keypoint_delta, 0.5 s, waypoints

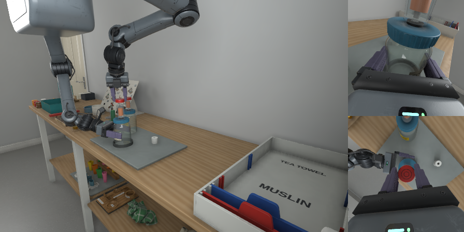R -258 170 929, -6 93 36, 99 0 17, 41. L -251 343 925, 97 17 -20, -20 0 -98, 86. Camera 416, 0 27 96, 100 0 0

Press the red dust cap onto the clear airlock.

R500503501509501502489501499 L500499501502501514497502482
